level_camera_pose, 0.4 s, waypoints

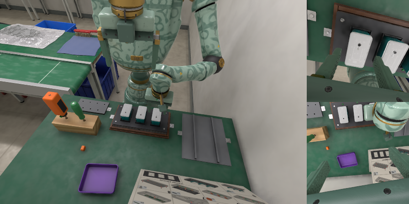R -48 222 325, 0 100 0, 100 0 -2, 110. L 46 520 387, -1 100 2, -99 -1 14, 60. Base. Camera 636, 4 76 64, 100 -5 0
R488556331500600500600500498110 L511630347499600502401499514060 B500500500

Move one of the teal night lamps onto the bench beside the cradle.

L512642347500600501401500514060
